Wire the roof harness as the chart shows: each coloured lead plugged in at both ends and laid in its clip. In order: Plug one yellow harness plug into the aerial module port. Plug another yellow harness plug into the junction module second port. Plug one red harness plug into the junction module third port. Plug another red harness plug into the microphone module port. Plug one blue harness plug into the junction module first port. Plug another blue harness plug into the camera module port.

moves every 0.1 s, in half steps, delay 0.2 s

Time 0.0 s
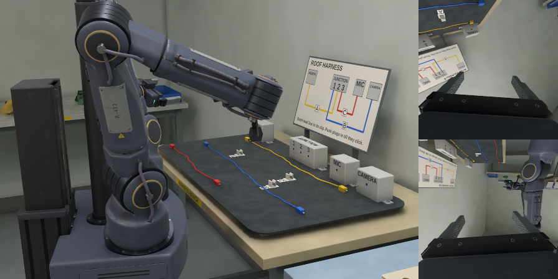C515 R514554558485507599402515484110e454516484 L460579707563507577432457560110e426512616

hold
B499503501
B497511505
B495522510
L498502506 B492533514
B489542518
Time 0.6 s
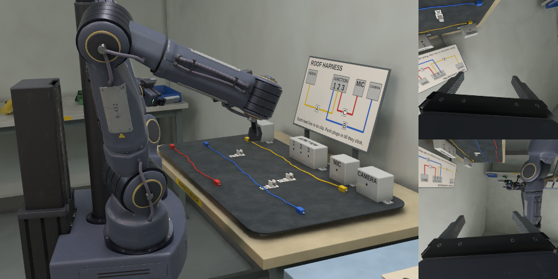C515 R512554565483507598403515482110e453516489 L455578713561507579431457558110e424512620

B486551522
B485556524
B484561527
B483563528
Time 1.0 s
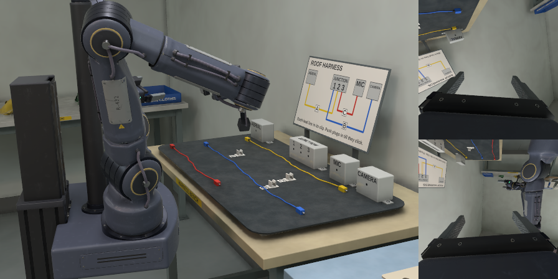C515 R504554588478507597404515477110e450516510 L439579733557507582428457554110e412512639

B482565529
B484562527
B485559526
B486554524
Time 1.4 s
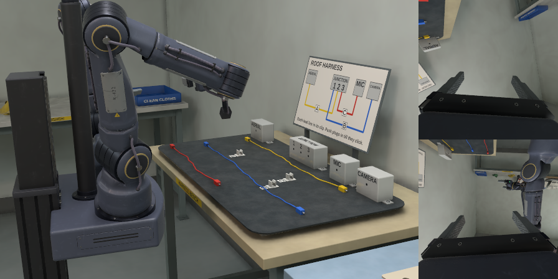C515 R490554621469507595406515469110e443516538 L413579759550507586423457548110e395512663

B487547520
B490539517
B493528513
B496518508
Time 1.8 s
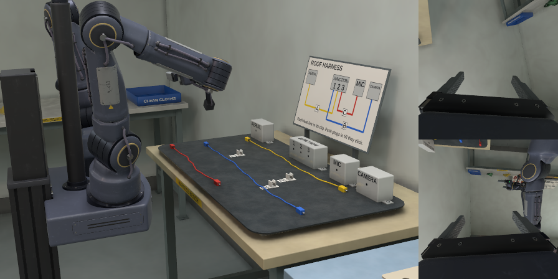C515 R477554646463507593409515462110e437516558 L391579779544507590420457543110e380512680

hold
hold
hold
hold
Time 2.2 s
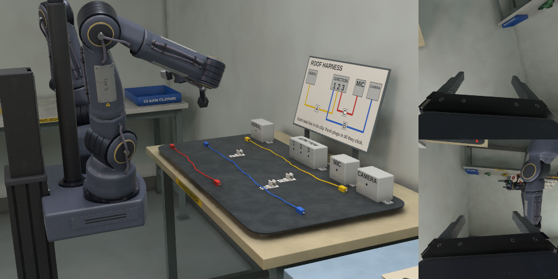C515 R476554649462507592409515462110e435516563 L388579781543507590420457542110e377512684

hold
hold
hold
hold
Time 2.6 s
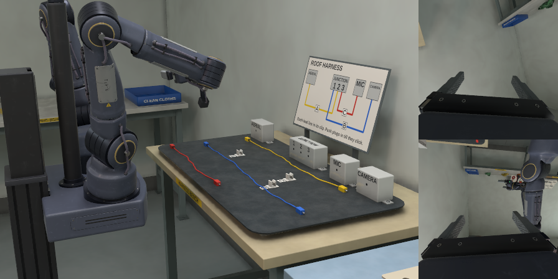C515 R476554649462507592409515462110e435516563 L388579781543507590420457542110e377512684

Le481506487
Le460512473
Le448518466
Le444520466
Le444524466
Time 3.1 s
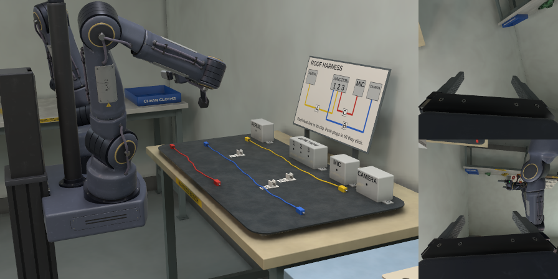C515 R476554649462507592409515462110e435516563 L388579781543507590420457542110e370514679

Le440530465
Le438536465
Le438540467
Le440542471
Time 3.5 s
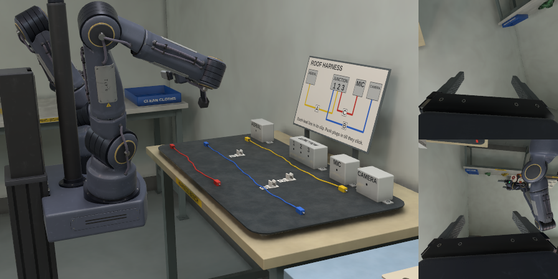C515 R476554649462507592409515462110e435516563 L388579781543507590420457542110e357520672

R500500500500500500460 L500500500500500500460e442544476
R504502500498500500460 L504500500500502502460e465528485
R510506499496502498460 L508502499500502506460e490508495
R518512497490502495500 L516504497499504514500
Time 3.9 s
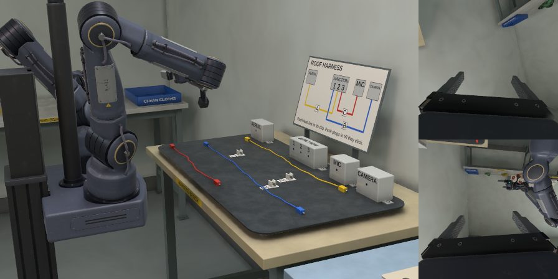C515 R476554649462508592409515461110e435517563 L388579781543507590420457542110e346529668

R526520496486502495460 L524508496499508518500
R536526495481504493460 L532510496500510524460
R545532493477506490460 L540512495500512530460
R551534494475506488465 L545514493499514534460
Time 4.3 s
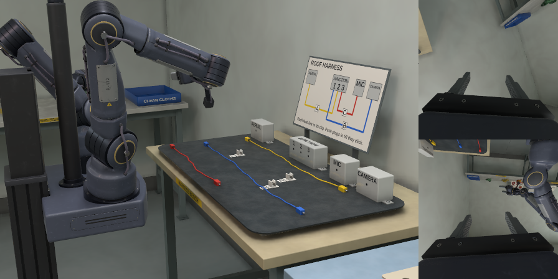C515 R483559648465521592409515462055e437516565 L394581780547515587431445547069e348527668

R551536494475504488500 L545514493499514536465
R551534494475506488500 L544514495497514534500
R551536492473506488500 L545514493497516534500
R551536492473506488500 L545514493499516536500
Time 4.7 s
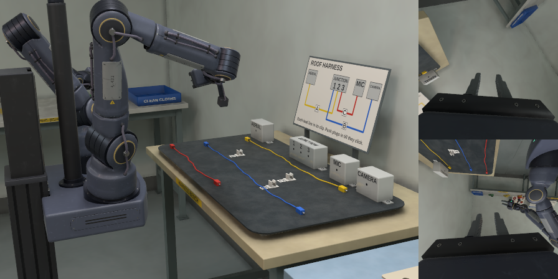C515 R493565646470538588409515463028e442515569 L403583779550527582450432553028e354523670

R551536494475506488500 L545514493499514536500
R551536494475506488500 L545514493499514534500
R549534492473506488500 L543514493499514534500
R549534492473506488500 L545514493497516534500e465512535
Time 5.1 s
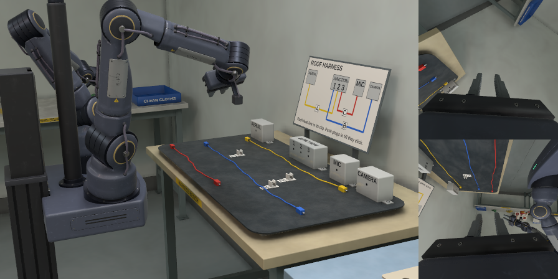C515 R504573645478556580408516463028e447514574 L413587778550541577475422557028e357520673

R549534492473506488500 L545514493497516534500e440524556
R549536494475506488500 L544512495499514534500e461516559
R551536494475506488500 L547516493499514534500e502496556
R555538492473506488500 L557518494499514534500e534480559
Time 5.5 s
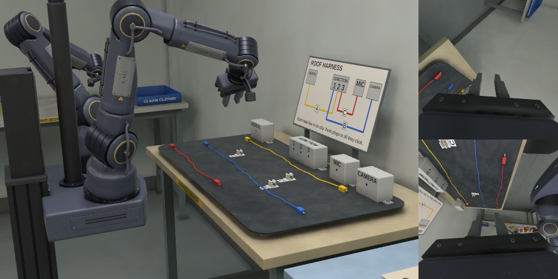C515 R514581643487572568408517464028e452514580 L422590777546554571503420560028e350523682

R553536490471506488500 L564522497500512530500e553470564
R555538490471506486500 L578528498500512528500e573468576
R559540490471506486500 L588532499500512528500e584472583
R559542490469506486500 L596534501498510526500
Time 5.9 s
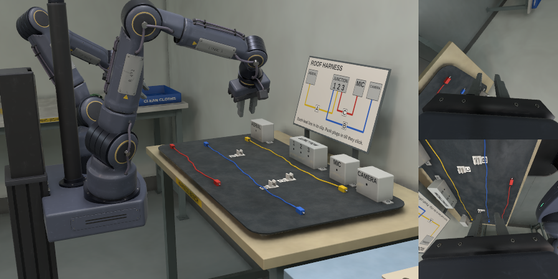C515 R526589641496586551408518464028e458515588 L437595776538564567527423558028e360517697

R559540490469506486500 L598534501498510524500
R559540488469506486500 L602536500500510526500
R557540488469508486500 L598536499500510524500
R559540488467508483500 L602536500500512524500
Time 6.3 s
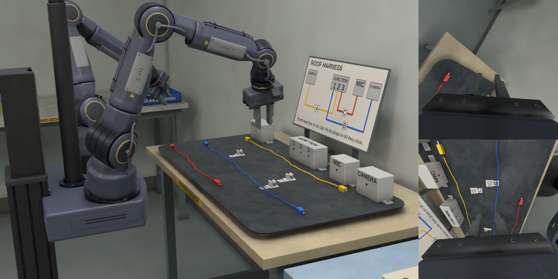C515 R540599640507595530409518464028e465517599 L458602776529572563546431556028e382515715

R559540488469506484500 L602534502500512524500
R559540490469506486500 L600534502500510524500
R559540488469506486500 L600536502500510524500
R559540490469506486500 L600536502500512524500
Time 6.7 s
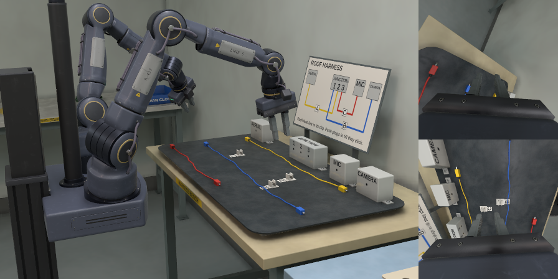C515 R555609637520598503409520463028e471523613 L483612777519577561564443552028e407520727

R559540488469506486500 L600534500500512526500
R559540488471506486500 L594534499500510524500
R559540488471506486500 L592534499500510524500
R557540488473506488500 L586532498500512524500
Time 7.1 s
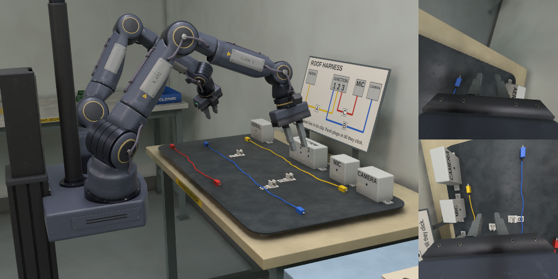C515 R566617635528594483409520463028e478533628 L503619777510580559576456547028e430531732

R555540488475506488500 L581532496500512524500
R553538488477504488500 L574530498500510522500
R553536488479504488500 L568530499500508522500
R543530487485504491500 L548526504499508516500
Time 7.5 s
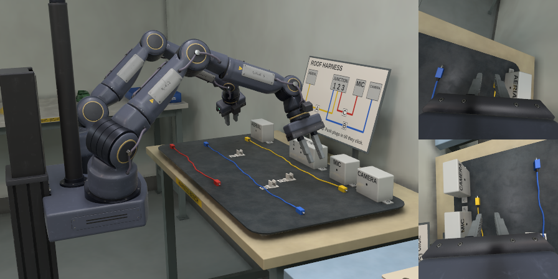C515 R579625633535587464410521463028e486548639 L521626777500581558587471541028e449546732

R529522486490502495500 L527520508499506510500
R515512487 L509510511
R507510488 L501508508
R503504492 L498502506502500498500
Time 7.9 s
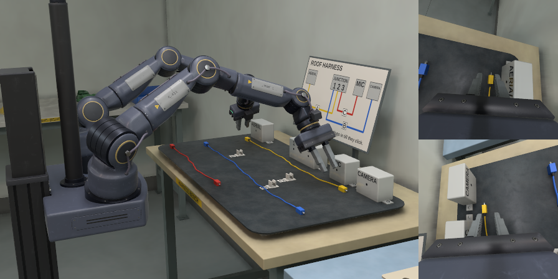C515 R587631631537582456410521463028e491558641 L528632779494581558591480537028e458558731

hold
L498498500
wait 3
R496498498 L496496498
hold
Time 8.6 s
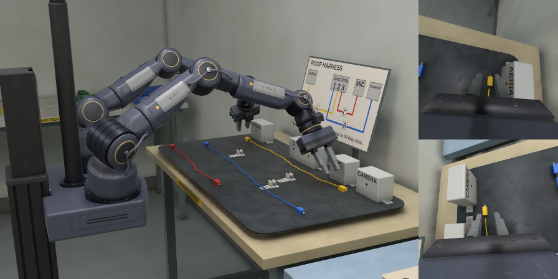C515 R587632630537582457410521463028e492558641 L528632780495581558590479537028e458558731

R496496498 L496496498
hold
hold
hold
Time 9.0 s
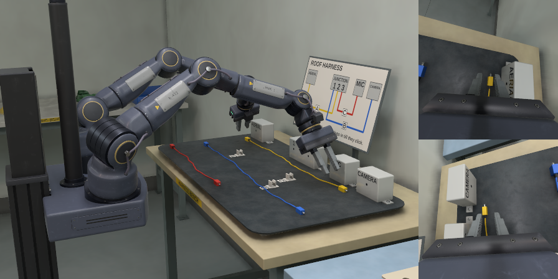C515 R587631630538582457410521462028e491558641 L528632780495581558590479537028e458557731

R502504496 L502502498
R509508493 L506506498
R519516489500502498500 L512512499
R527520486500504498500 L518518499500502500500
R527524486 L518522499
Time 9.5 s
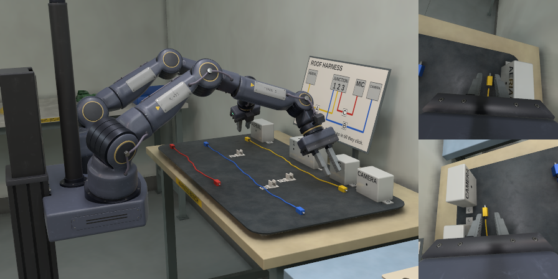C515 R589633629538582456410522463028e493560640 L529633780494581558590479537028e459560731

R521526488500502500500 L512524499
R509524493 L504524500
R502522496 L500522500
R500520500 L498520500
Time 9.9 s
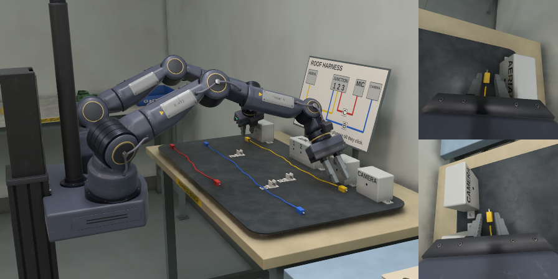C515 R594640627537582455409522465028e498568638 L533640780495581558591479537028e462565730

R498520498 L498518500
L498510500
R496502498 L498502498
R498498500
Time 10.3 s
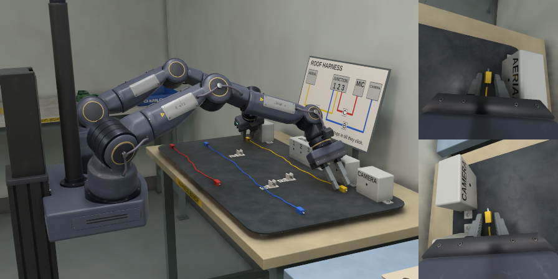C515 R594643627537582455409522465028e499570638 L533643780495581558591479537028e463568731

R498498500500500500472 L498498498500500500472
hold
hold
hold
hold
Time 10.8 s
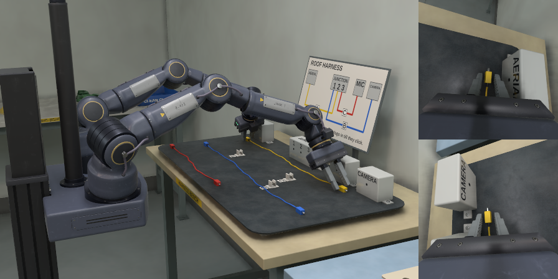C515 R594643627537582455409522465028e499570638 L533643780495581559591479537013e463568731

hold
hold
hold
hold
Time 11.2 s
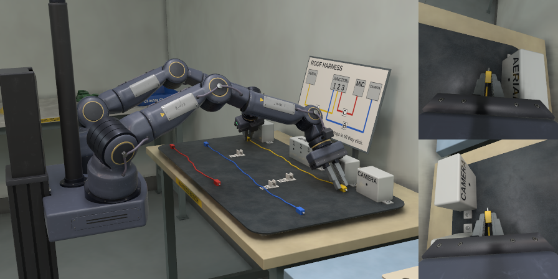C515 R594643627537582455409522465013e499570638 L533643780495581558591479537013e463568731

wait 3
R496488498 L496490498
R496476498 L496476498
R492454499 L494452496
R486438499 L488436495
R473432506 L476432504
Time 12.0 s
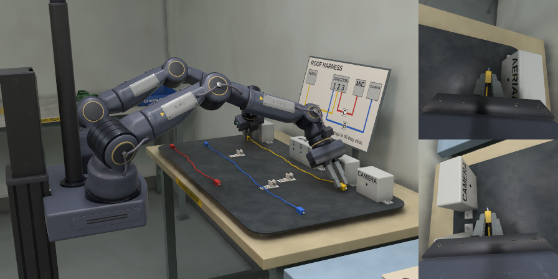C515 R594640627537582455409522465013e498567638 L532640780495581558591479537013e462565731

R461440517500500502500 L465440517498500502500
R439460532498500504500 L445458536498500504500
R424480544498502506500e449468540 L428478549498500506500e456464525
R412490554497502508500 L417490558498500506500
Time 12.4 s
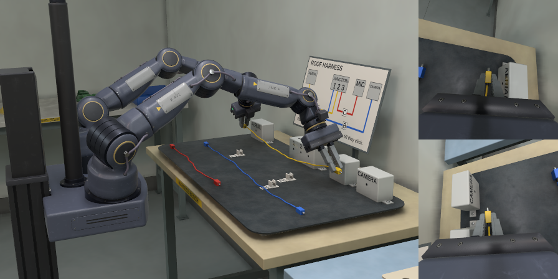C515 R585627630536582455409520464013e490556640 L525626783494582558591481536013e455555734

R405496557497500508500 L415496562498502506500
R408498553497500508500 L415496562498502506500
R410498553497500508500 L415496560497500508500
R416504548498502506500 L424502554
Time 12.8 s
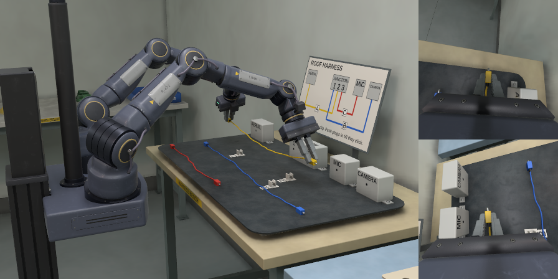C515 R566625643532583454408515464013e477549649 L507625797491582556592485536013e443548740

R429514541498500506500 L436512547500500504500
R456530523 L460528529500500504500
R481542507 L481540513
R496546498 L494544504
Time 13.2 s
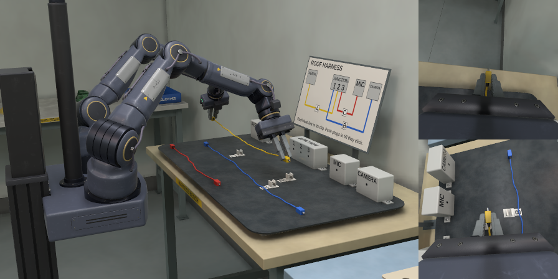C515 R552628651529583452407511464013e468547654 L494628807488583555593489536013e436546745

R498542496 L496538500
R498536496 L498534498
R498532498 L498530498
R500526498 L498526498
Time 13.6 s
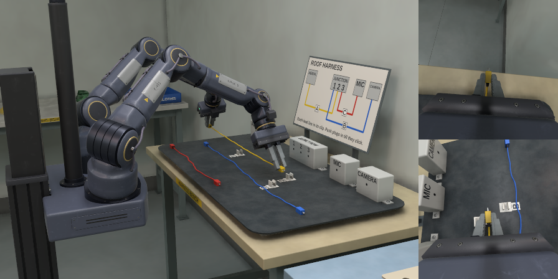C515 R551637652528583452407511464013e469551657 L493636808488582555593490536013e438550747

R500522498 L498520498
R498512500 L498512496
R498504502 L500504494
R498500504 L501498492
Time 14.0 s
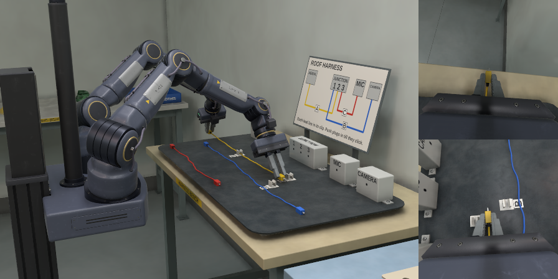C515 R551642652528583452407511464013e470554658 L493642808488582555593490536013e439552747

L501498492
R496498500 L500498494
hold
R498498498
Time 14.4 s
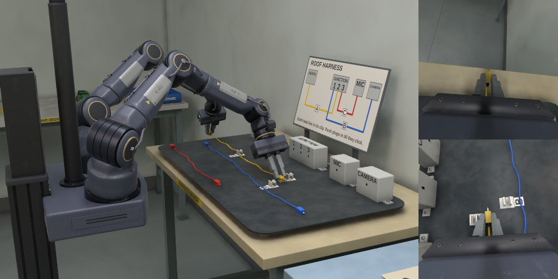C515 R551643653528583452407511464013e470554658 L494642807488582555593490536013e439552747

hold
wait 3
R500500496
hold
hold
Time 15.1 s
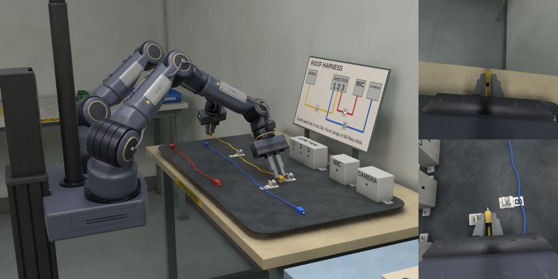C515 R551643653528583452407511464013e470554658 L494642807488582555593490536013e440552747

hold
R498496500500498500500 L502496496500504500500
R498494504502494500500 L507494492500508502500
R497490510502486500500 L511492489502514502500
R497486514502480500500 L519490485504520504500
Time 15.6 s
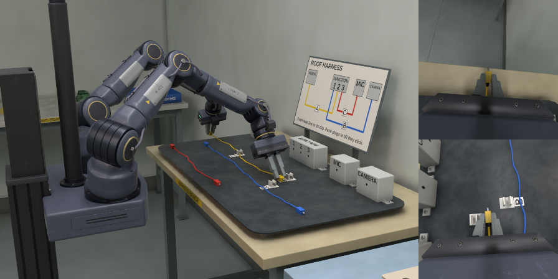C515 R551642653530583454409511461013e469554658 L495642806489582556594491532013e439552747

R495480518502472498500 L525486482504528506500
R494476524502466498500 L532486476503534508500
R494476526502464498500 L532484476503536508500
R496478528504464498500 L534484474503536508500e505490486
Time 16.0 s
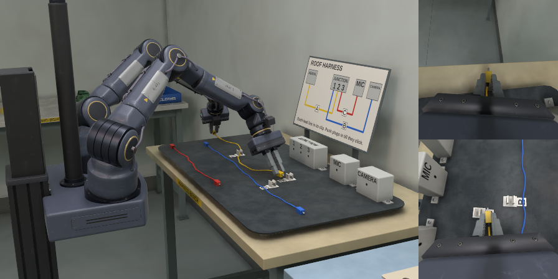C515 R550639657538584461417512445013e465548657 L500640803496581559599494514013e440550745

R498482528504464498500 L532486474504536506500
R502484528502462498500 L532490474505536508500
R506490531502462500500 L528492476505538508500
R508494531504464500500 L528492474503536508500
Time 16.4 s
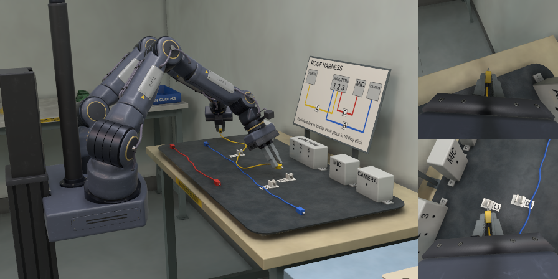C515 R550635665549584477439514422013e462542653 L508638797509579561599501484013e440548743

R512496531504464498500 L528492474503538508500
R512498531504464498500 L526494474503536508500
R512498531504464498500 L524496474503536508500
R512498531502462498500 L526496474503538508500
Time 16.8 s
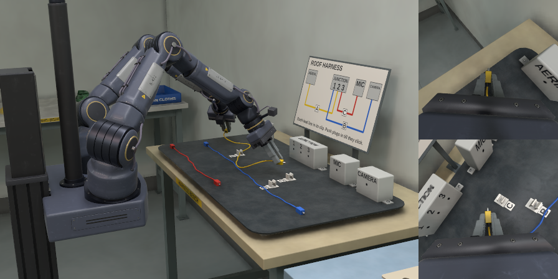C515 R553634671553584491459516410013e464539649 L513637793519578559591507460013e439546743

R512498533502462498500 L526494474503538508500
R513498535504462498500 L526494472504536506500
R514498533504464498500 L526494472504536506500
R516498533504462498500 L526492472505536508500
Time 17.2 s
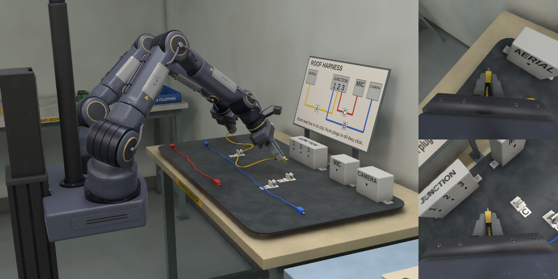C515 R556634680555583510489519402013e470537643 L520636787532578553574515434013e437546743

R515498535504462500500 L524492472505536508500
R517498537504462500500 L526492470503538508500
R517498539504464498500 L524492470503536508500
R515498535502466498500 L524492472503534508500
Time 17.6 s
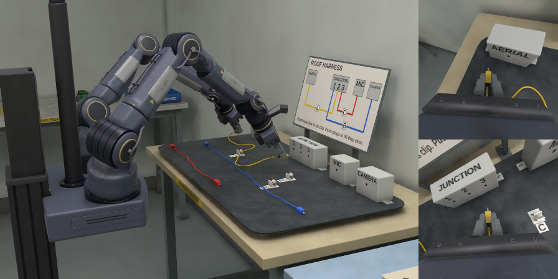C515 R559634687550583525514520403013e480538633 L525635782540579547555521419013e436546744

R516500529502472498500 L522496480504528506500
R516502521502480500500 L519498487502520504500
R513504511502490500500 L515500493
R508502503 L508502499
